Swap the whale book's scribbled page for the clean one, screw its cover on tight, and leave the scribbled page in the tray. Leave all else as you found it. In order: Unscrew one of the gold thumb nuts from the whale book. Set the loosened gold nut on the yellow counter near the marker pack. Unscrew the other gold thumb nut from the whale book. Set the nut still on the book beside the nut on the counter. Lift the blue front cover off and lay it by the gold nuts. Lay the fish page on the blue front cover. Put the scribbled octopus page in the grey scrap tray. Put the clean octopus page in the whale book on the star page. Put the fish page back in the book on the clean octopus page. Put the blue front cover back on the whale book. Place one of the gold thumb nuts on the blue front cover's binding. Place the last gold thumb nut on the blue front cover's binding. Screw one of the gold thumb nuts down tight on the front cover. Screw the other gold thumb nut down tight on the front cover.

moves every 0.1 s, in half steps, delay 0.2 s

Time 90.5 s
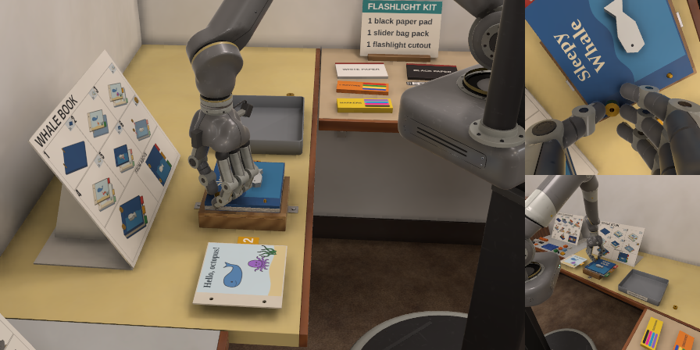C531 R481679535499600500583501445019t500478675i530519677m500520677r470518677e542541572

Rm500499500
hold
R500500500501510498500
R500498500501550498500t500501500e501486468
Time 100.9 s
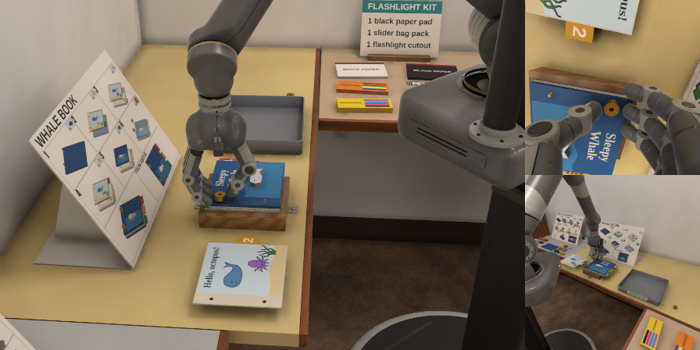C531 R481678535500600500401500513027t500474675i530524678m500524678r470524678e544533545

R503500499504602506500
R501498498507602505500
R502500496509602504500
R500502496509602504500
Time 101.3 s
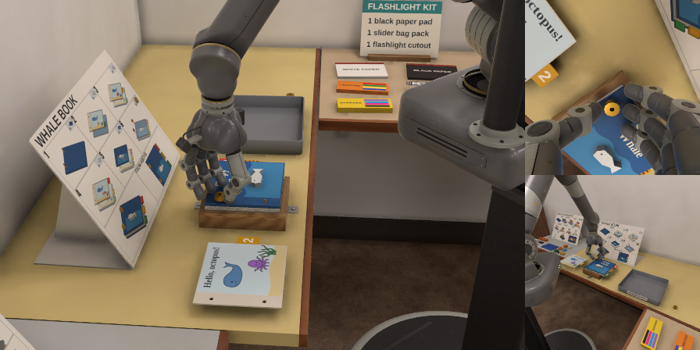C531 R481678535497600503432496574027t500474675i530524678m500524678r470524678e545533536

R499502497508602501500
R498502499509602500500
R498504499509604500500
R496502498510602498500
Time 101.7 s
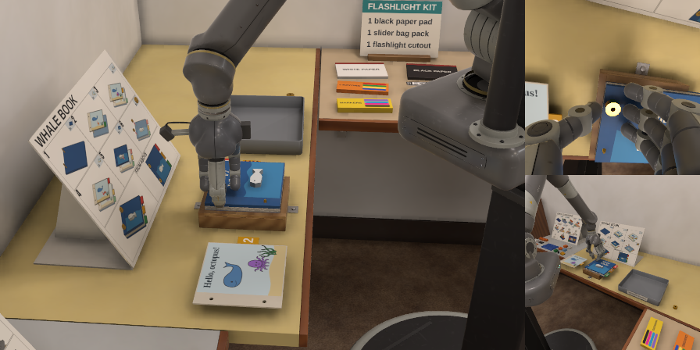C531 R481678534503599511516489598027t500474675i530524678m500524678r470524678e546537517

R497504501505570498500
R498508499503528499500t500501500i500498500m500498500r500498500
R502506501t500504500i500495500m500495500r500495500
hold
